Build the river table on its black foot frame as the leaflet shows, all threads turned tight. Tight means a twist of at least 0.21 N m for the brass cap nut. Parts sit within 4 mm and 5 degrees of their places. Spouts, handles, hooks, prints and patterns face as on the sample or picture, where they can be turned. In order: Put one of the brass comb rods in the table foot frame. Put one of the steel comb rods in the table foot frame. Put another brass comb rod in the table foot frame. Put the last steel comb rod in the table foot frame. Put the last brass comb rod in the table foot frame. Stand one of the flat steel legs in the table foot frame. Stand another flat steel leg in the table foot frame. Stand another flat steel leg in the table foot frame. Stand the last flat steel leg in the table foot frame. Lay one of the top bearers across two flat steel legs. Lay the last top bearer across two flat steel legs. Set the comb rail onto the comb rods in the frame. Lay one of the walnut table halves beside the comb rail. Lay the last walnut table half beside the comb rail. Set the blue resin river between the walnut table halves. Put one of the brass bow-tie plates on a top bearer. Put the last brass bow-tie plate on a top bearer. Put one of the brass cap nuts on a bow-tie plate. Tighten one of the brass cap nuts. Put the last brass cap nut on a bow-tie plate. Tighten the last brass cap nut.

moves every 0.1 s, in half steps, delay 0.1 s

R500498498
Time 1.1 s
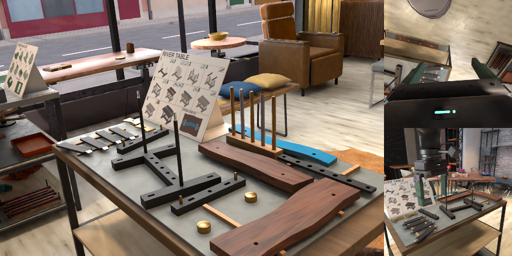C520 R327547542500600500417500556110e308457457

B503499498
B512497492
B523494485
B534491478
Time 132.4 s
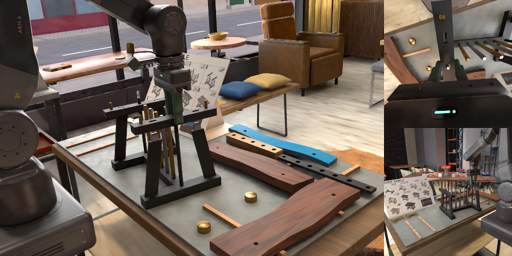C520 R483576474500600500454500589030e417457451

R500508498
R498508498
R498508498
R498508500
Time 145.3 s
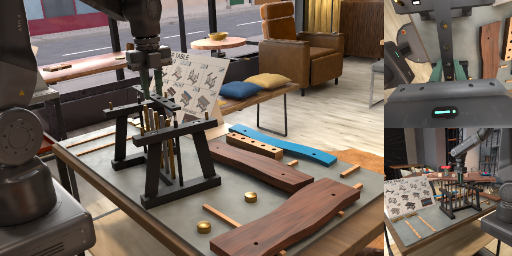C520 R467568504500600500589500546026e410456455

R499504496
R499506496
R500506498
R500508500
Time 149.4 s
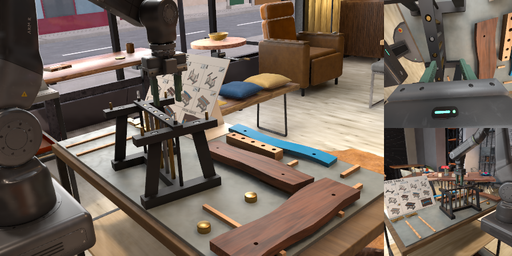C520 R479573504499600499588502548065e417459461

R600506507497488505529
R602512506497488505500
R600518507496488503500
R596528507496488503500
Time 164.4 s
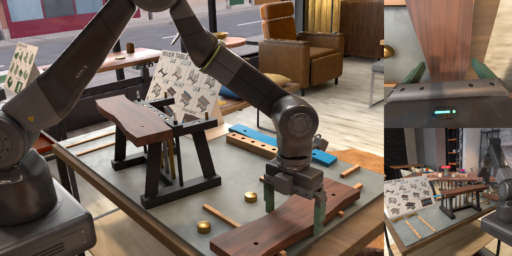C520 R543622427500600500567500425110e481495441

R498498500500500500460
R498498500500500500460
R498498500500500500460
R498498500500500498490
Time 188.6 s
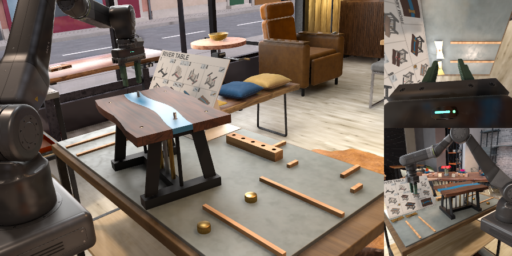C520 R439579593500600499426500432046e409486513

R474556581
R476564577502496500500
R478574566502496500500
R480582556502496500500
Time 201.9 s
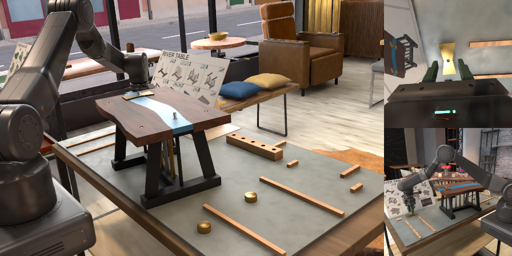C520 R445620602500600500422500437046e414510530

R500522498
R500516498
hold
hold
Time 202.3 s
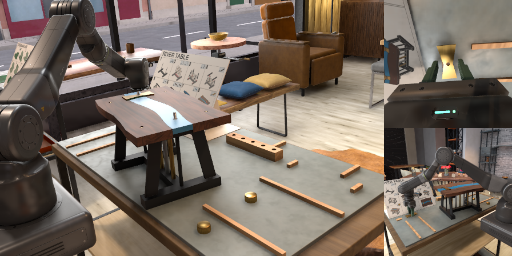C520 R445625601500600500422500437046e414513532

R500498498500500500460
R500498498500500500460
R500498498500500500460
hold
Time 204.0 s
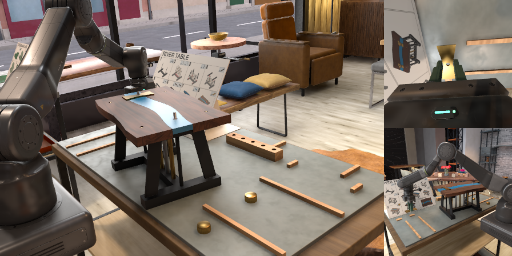C520 R445612601500600500421500439025e413506527

R508396470500526500500
R508400462500530500500
R513406453500534500500
R516414445500536502500
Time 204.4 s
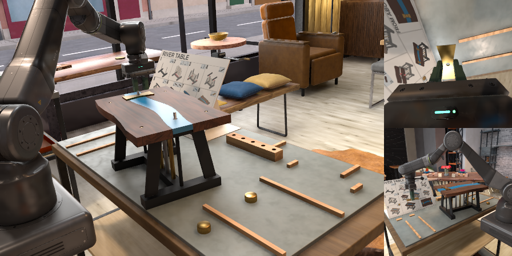C520 R447587594500600500410500457025e413488514

R518424436500538502500
R519430430498538500500
R522440424498536500500
R525448417500536500500
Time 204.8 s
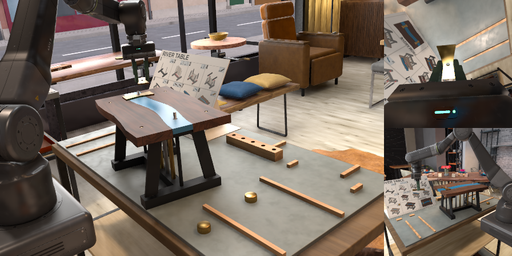C520 R451571580500600500401500485025e413476501

R524458411500536500500
R526466407498536500500
R528474407498536500500
R528478407500536500500
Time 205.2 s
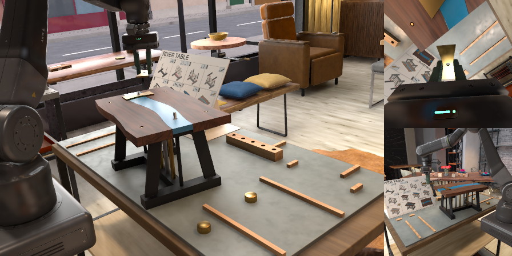C520 R457563561499600500401499513025e414467485

R528484405500536500500
R527490403498536500500
R527494403498538500500
R528496405500538500500
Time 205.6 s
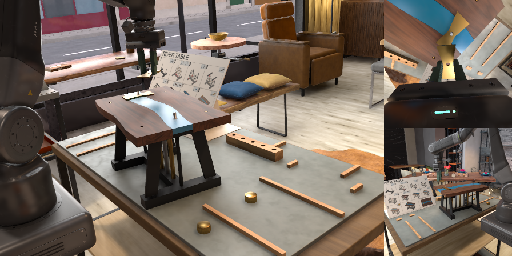C520 R463561540499600500408499540025e413461471

R528498405500536498500
R527500403498536498500
R527500403498536500500
R528500405500536500500
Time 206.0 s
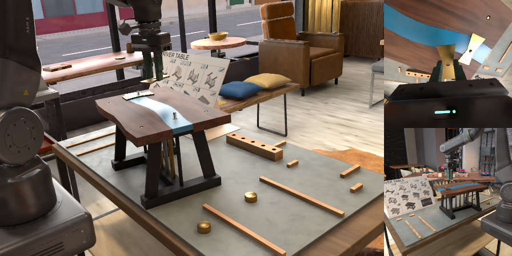C520 R469561519500600500424500565025e412457460

R529500402500536500500
R529502400498534500500
R529504400498530500500
R529508400498524498500
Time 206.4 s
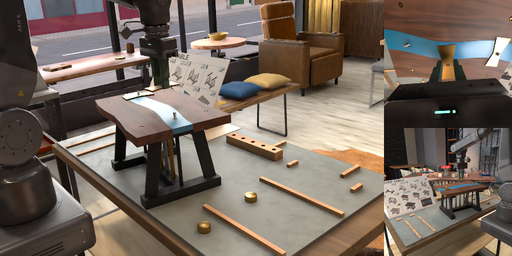C520 R475561500499600500441499581025e410456453

R528510405500518498500
R525512417500512500500
R519514440
R512518462
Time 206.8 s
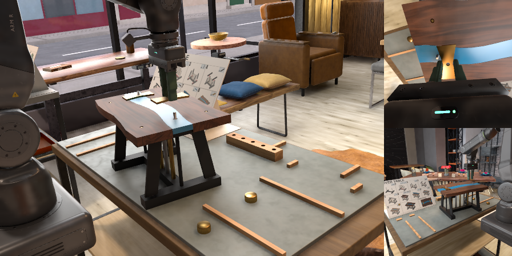C520 R481564477499600501454499589025e410455447

R505516481498500498500
R501510494
R498506500
R498504500
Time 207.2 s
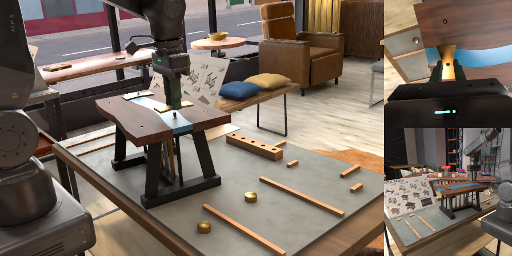C520 R483567474500600500455500589025e412455447

hold
R500500500
hold
hold
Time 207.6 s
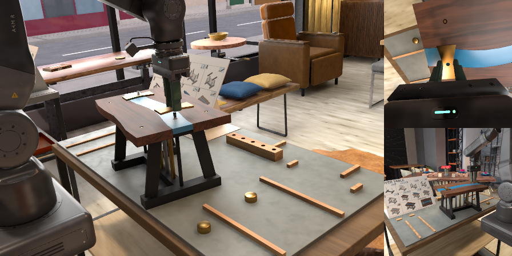C520 R482568474500600500455500589025e412456447

hold
hold
R498500500
hold
R498500500
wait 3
R498502500
R498506502
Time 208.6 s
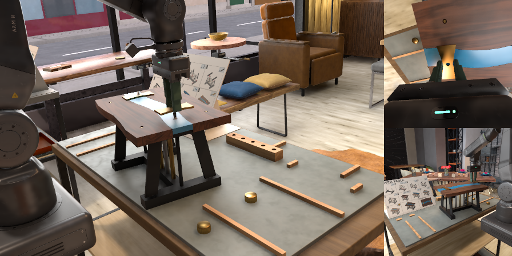C520 R482568474500600500454500589025e412456448

R498508502
R498510500
R498510498
R500508498
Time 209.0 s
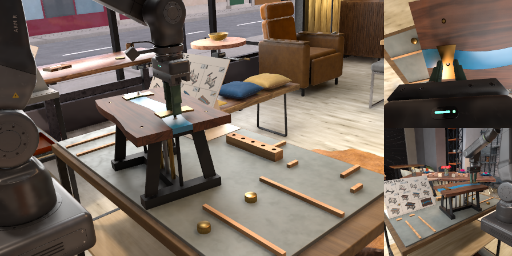C520 R482571474500600500454500589025e413456448

R500508500
R498510500
R498510500
R498510498
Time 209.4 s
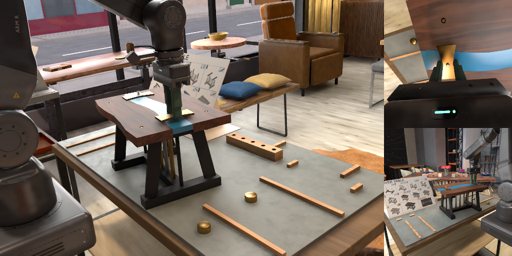C520 R482573474500600500454500589025e415456449

R500506498
R500502500
hold
hold
R498500498500500500510
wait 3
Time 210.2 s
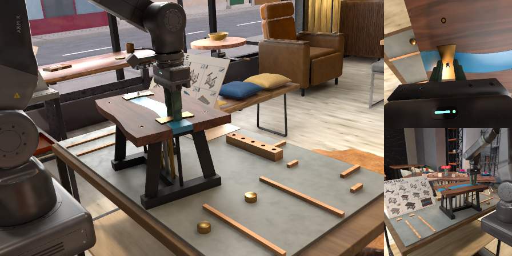C520 R482574474500600500455500589025e415456450

hold
hold
hold
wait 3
R502484500
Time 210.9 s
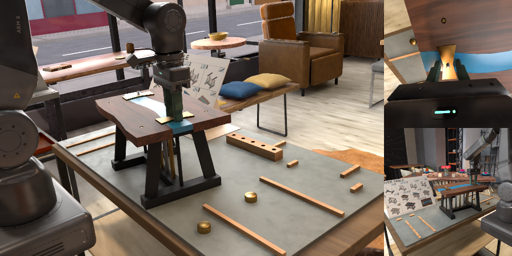C520 R482574474500600500455500589035e415456450

R506468499500500500511
R525464492500502502500
R548468486500506502500
R574478478499512506500
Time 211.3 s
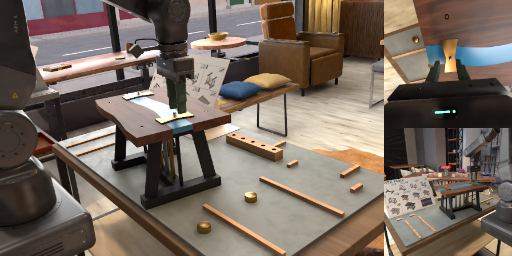C520 R488567473499600500456499590046e416456449

R589488474497516509500
R597496471498518510500
R595500471498520510500
R589514472495520509500
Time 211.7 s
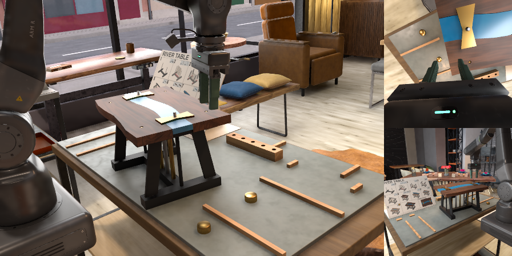C520 R509566466490600499469498595046e435462452

R579530475495518509500
R564554482497518509500
R546574485497518507500
R529590489497514505500
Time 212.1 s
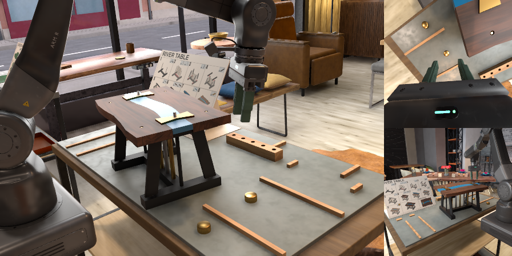C520 R524577462483599498483499599046e454472455

R513598494497510505500
R504602499
R500600500
R496596501
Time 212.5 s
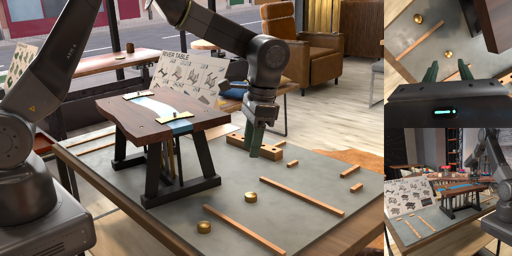C520 R526600461480598497487500599046e466483458

R496588501
R498568500
R498548500
R496530501
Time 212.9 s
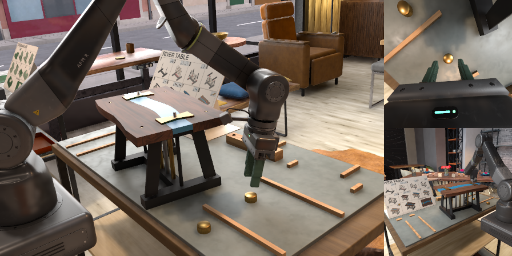C520 R526616461481598497487500599046e474491460

R496518501
R498506500
hold
hold
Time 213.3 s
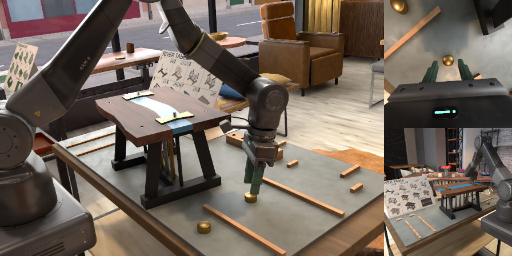C520 R526619461481598498487500599046e475492461

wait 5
R496508501
R496520501
R498526500
R498526500
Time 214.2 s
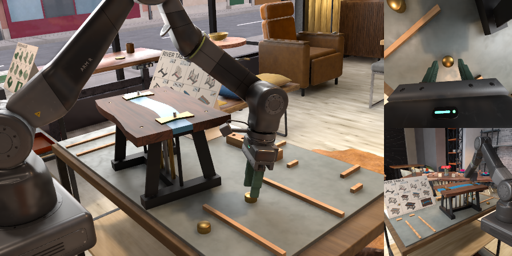C520 R526622461481598497487500599046e476494461

R498520500
R498512500
R498504500
hold
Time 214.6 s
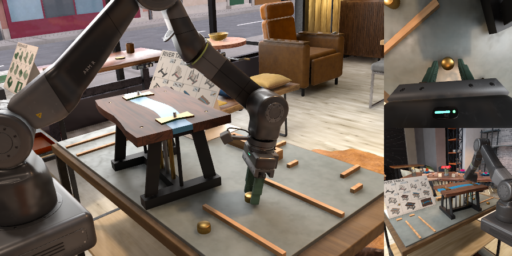C520 R526626461481598498487500599046e478496462

R496498501500500500460
R498498500500500500460
R498498500500500500460
R498498498500500500460
R498498500500500500490
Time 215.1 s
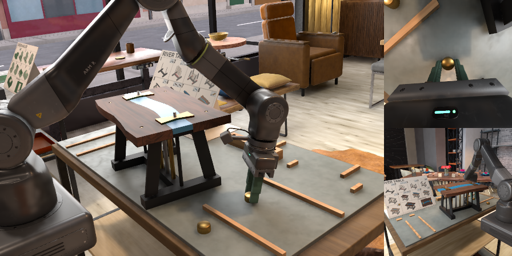C520 R526626461481598498487500599030e478496462

R498498500500500498490
R498498500500500498490
hold
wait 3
R498482498
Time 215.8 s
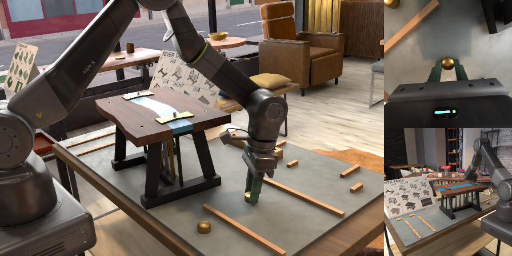C520 R526626461481598497487500599030e478496462

R500462498
R503438493
R506418489
R506402489502492500500
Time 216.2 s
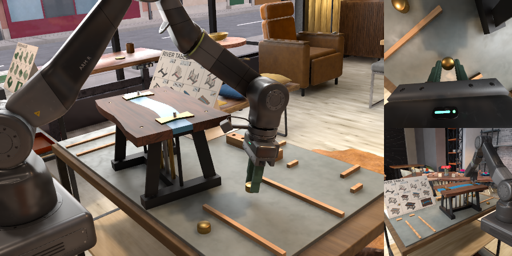C520 R527613460482598498487500599030e473489459

R505394491504482499500
R503392493508466499500
R502394498512448496500
R498398502513434494500
